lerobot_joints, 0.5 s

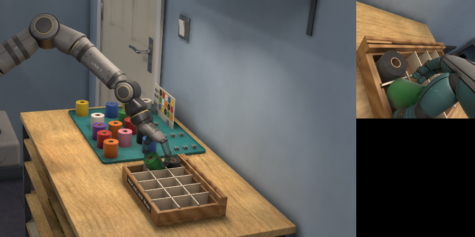R joints -13 53 -50 90 31 23 21, 542 -263 71, 1 -1 -100, 50 -87 1, 58, tips 12 4 104, 18 74 105, 4 74 105. Torso joints 574. Base. Camera -74 -1741 803, 39 85 -35, 92 -39 7
{"j1.pos": -13.0, "j2.pos": 52.7, "j3.pos": -50.4, "j4.pos": 90.3, "j5.pos": 31.2, "j6.pos": 22.7, "j7.pos": 21.1, "grip.pos": 72, "thumb_x.pos": 12.3, "thumb_y.pos": 3.6, "thumb_z.pos": 104.3, "index_x.pos": 17.9, "index_y.pos": 74.1, "index_z.pos": 105.2, "middle_x.pos": 3.7, "middle_y.pos": 74.5, "middle_z.pos": 105.3, "t1.pos": 573.5, "forward.pos": 0.0, "left.pos": 0.0, "turn_left.pos": 0.0}

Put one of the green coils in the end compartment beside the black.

{"j1.pos": 12.6, "j2.pos": 35.8, "j3.pos": -19.2, "j4.pos": 104.5, "j5.pos": 35.9, "j6.pos": -2.0, "j7.pos": 5.7, "grip.pos": 72, "thumb_x.pos": 12.4, "thumb_y.pos": 3.4, "thumb_z.pos": 104.3, "index_x.pos": 17.8, "index_y.pos": 74.3, "index_z.pos": 105.2, "middle_x.pos": 3.8, "middle_y.pos": 73.8, "middle_z.pos": 105.3, "t1.pos": 573.5, "forward.pos": 0.0, "left.pos": 0.1, "turn_left.pos": 0.0}
